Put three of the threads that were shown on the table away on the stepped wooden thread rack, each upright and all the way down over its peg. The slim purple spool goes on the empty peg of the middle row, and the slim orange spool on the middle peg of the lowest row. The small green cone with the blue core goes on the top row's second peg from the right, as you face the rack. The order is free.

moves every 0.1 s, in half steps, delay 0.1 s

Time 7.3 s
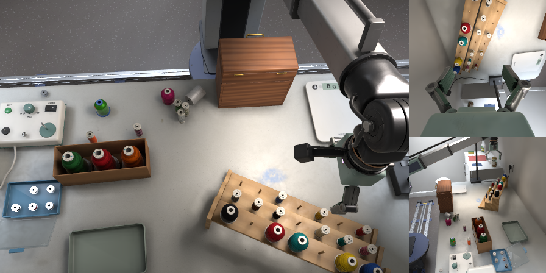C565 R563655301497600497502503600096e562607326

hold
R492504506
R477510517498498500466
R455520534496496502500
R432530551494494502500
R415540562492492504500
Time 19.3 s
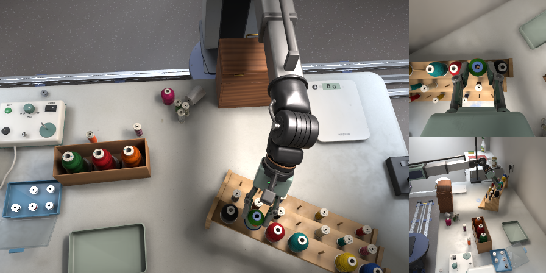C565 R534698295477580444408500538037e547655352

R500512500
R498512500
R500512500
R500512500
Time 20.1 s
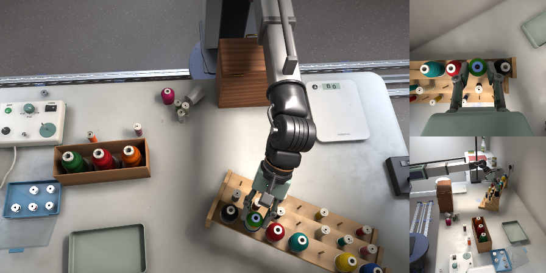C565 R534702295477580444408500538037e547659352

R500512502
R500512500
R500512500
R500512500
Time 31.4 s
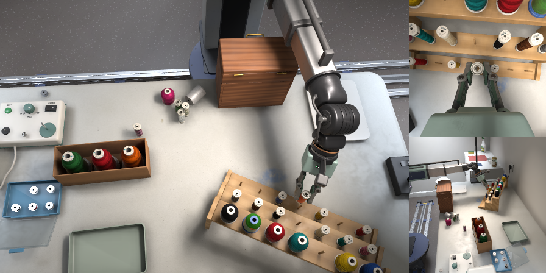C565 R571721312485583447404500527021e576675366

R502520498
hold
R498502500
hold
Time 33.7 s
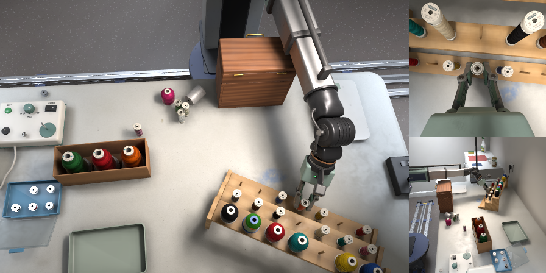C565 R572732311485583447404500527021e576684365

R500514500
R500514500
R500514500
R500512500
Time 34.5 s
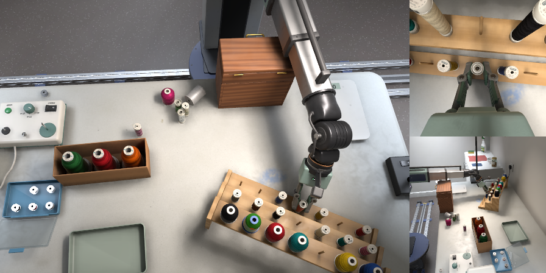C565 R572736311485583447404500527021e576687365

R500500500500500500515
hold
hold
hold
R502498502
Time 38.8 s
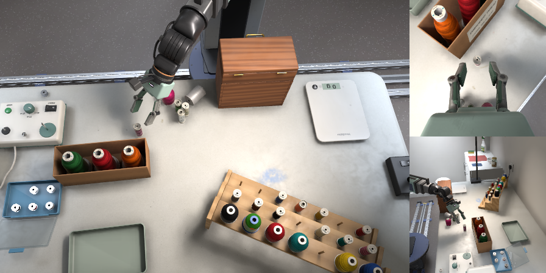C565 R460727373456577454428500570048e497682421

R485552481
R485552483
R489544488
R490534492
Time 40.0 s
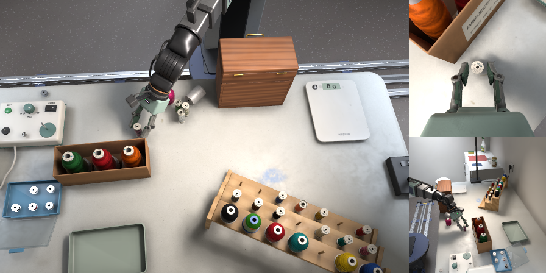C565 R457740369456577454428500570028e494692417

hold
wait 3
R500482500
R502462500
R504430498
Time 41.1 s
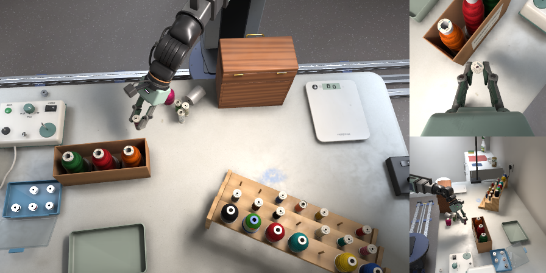C565 R459722368456577454428500569021e495679416

R578412449500488500500
R591428442500486500500
R599442436500484500500
R603454434500482500500
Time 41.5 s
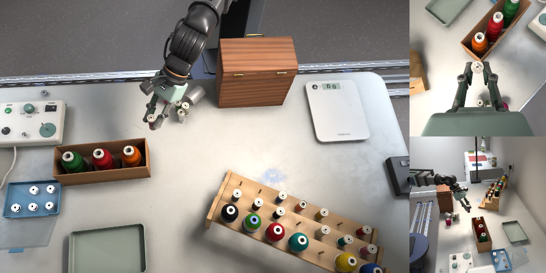C565 R476706357460578451422500563021e507664409

R607464432498482500500
R609474431500482500500
R611480429500484498500
R611486429500484498500
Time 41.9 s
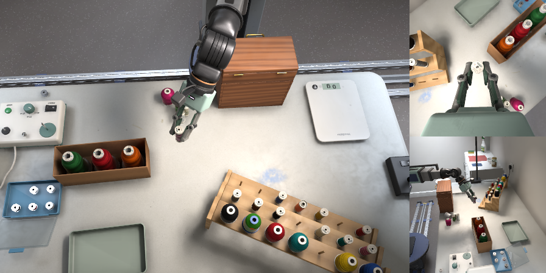C565 R495700345465577447416499554021e520659399

R611490429500484498500
R611492431498484500500
R611494429498484500500
R611494431500484500500
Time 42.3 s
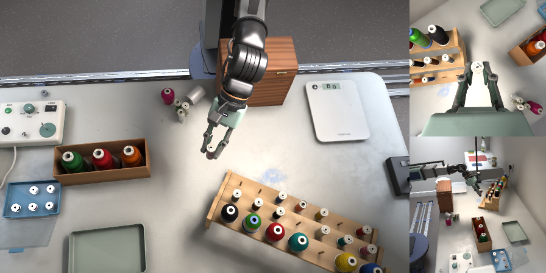C565 R512699334470577444412500548021e530658392

R611496429500484500500
R611496431500486500500
R611498429500486498500
R611500429500488498500
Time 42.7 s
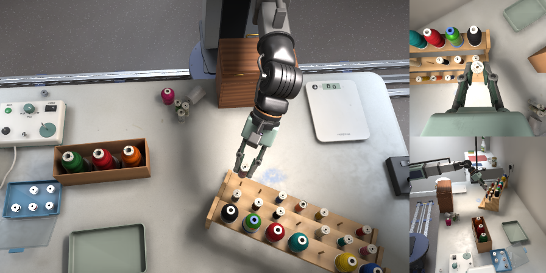C565 R531698322475577442408499539021e544657381

R611504429500486498500
R609508429498488500500
R607514428498488500500
R599522432500490500500
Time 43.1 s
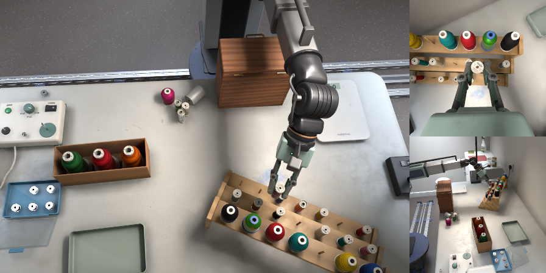C565 R551699309479577440405500532021e558657369

R589532440500490500500
R566542455
R541548468
R521544481500498498500
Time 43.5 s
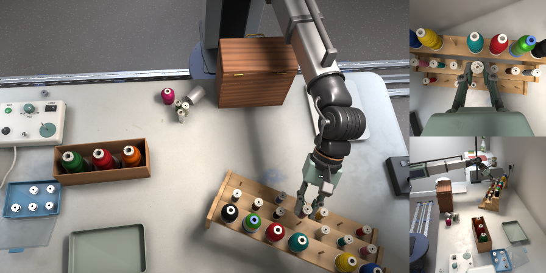C565 R565705299482577439404500528021e570662359

R506534490
R500520496
hold
hold
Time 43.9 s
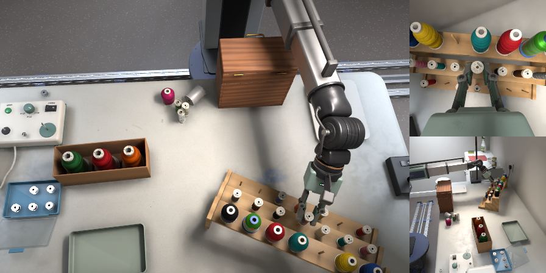C565 R567710297483577439404500527021e572667356

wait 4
R500502502
R500506502
R500512500
R498514500
R498514500
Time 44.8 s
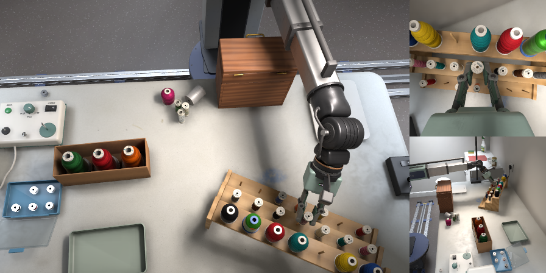C565 R567711297483577439404500527021e572668357

R498514500
R500514500
R500514500
R500512500
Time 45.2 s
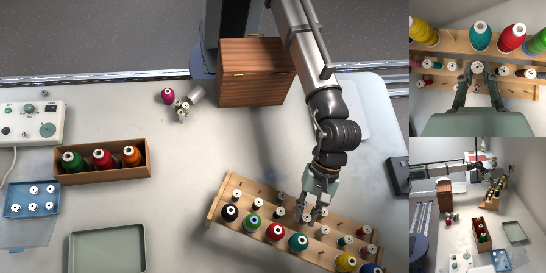C565 R566714297483578439404500527021e572671356

R500512500
R500512500
R500514500
R500514500
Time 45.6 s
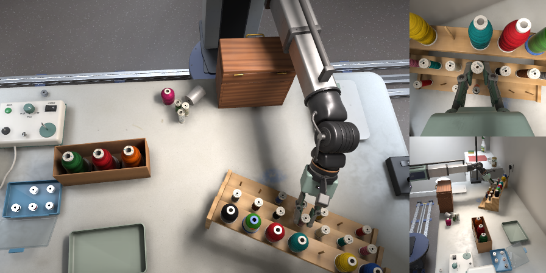C565 R566716297483577439404500527021e572672356

R500514500
R500514500
R500514500
R500514500
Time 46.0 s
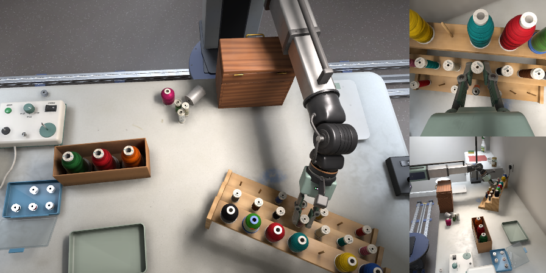C565 R566719297483578439404500527021e572675356

R500514500
R500512500
R500512500
R500510500
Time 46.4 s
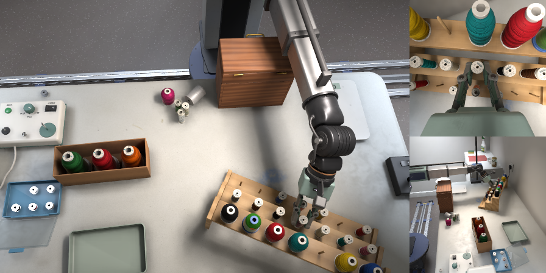C565 R566721297483578439404500527021e572677356

hold
hold
hold
R500502500500500500515
hold
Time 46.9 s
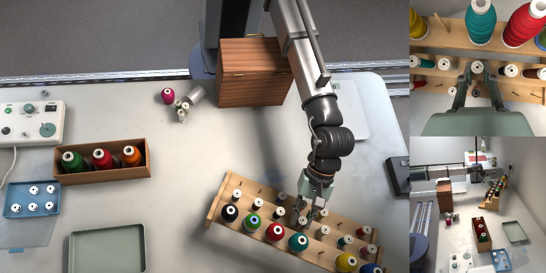C565 R566722297483577439404500527021e572678357

hold
hold
hold
hold
R502492506
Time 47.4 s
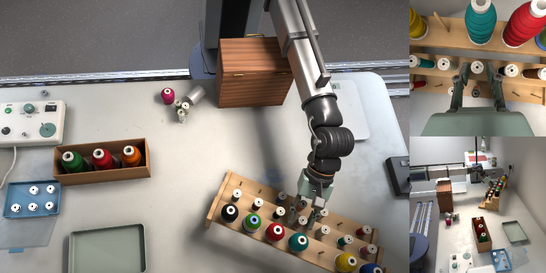C565 R566722297483577439404500527036e572678357

R505480514
R509460528
R512442543
R516428559
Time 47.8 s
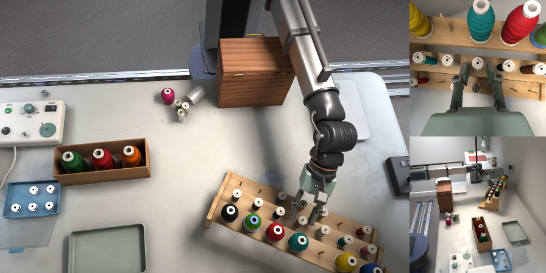C565 R567718300483577439404500527036e572675359

R519424573
R523426579500502500531
R523438581
R521450575500500500500
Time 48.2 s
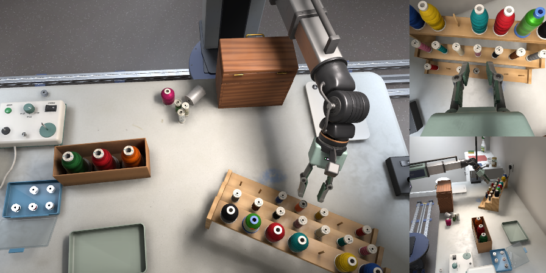C565 R571705313483577439404500528037e575664370

R517462565
R516472553
R512480539
R507488524
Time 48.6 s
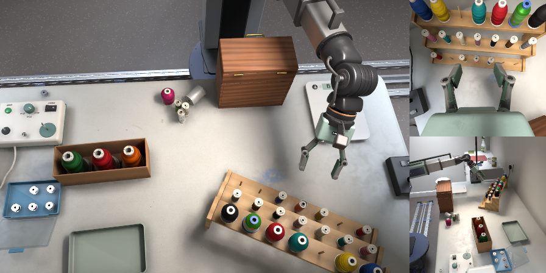C565 R574698325483577439404500527067e578657384

hold
hold
R500500500
hold
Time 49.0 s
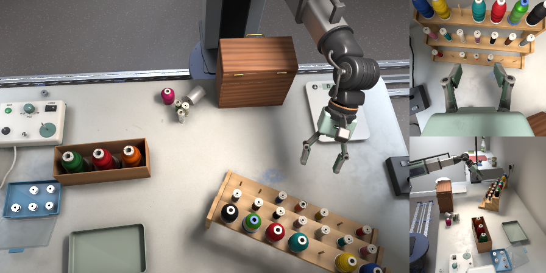C565 R575697326483577439404500527067e578657385

hold
hold
hold
hold
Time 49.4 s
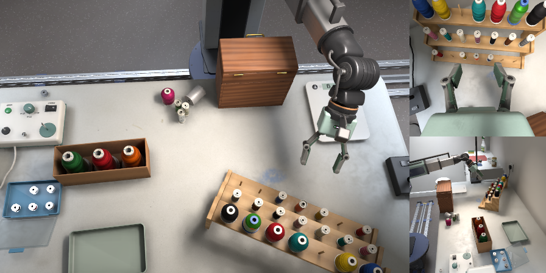C565 R575697326483577439404500527067e578657385

hold
hold
hold
hold
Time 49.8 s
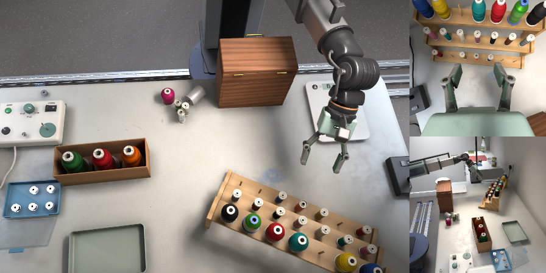C565 R575697326483577439404500527067e578657385

done
